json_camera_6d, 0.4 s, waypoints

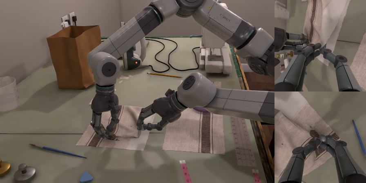R -108 140 951, -4 93 37, -81 19 -55, 0, tips 0 -7 146, 12 5 147, -12 6 147. L 21 111 925, -63 51 59, 75 58 31, 0, tips 0 7 147, 12 -5 148, -12 -6 148. Camera 564, -6 -89 -44
{"right": {"position": [-0.108, 0.140, 0.951], "rotation": [0.584, 0.321, -0.745, -0.811, 0.189, -0.554], "gripper": 0.000, "thumb": [0.000, -0.007, 0.146], "index": [0.012, 0.005, 0.147], "middle": [-0.012, 0.006, 0.147]}, "left": {"position": [0.021, 0.111, 0.925], "rotation": [0.184, -0.640, 0.746, 0.755, 0.578, 0.310], "gripper": 0.000, "thumb": [0.000, 0.007, 0.147], "index": [0.012, -0.005, 0.148], "middle": [-0.012, -0.006, 0.148]}}

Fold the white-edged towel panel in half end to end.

{"right": {"position": [-0.108, 0.140, 0.951], "rotation": [0.584, 0.321, -0.746, -0.811, 0.189, -0.554], "gripper": 0.000, "thumb": [0.000, 0.008, 0.139], "index": [0.012, -0.007, 0.142], "middle": [-0.012, -0.005, 0.142]}, "left": {"position": [0.022, 0.111, 0.928], "rotation": [0.286, -0.555, 0.781, 0.719, 0.663, 0.207], "gripper": 0.000, "thumb": [0.000, -0.008, 0.141], "index": [0.012, 0.006, 0.143], "middle": [-0.012, 0.006, 0.143]}}
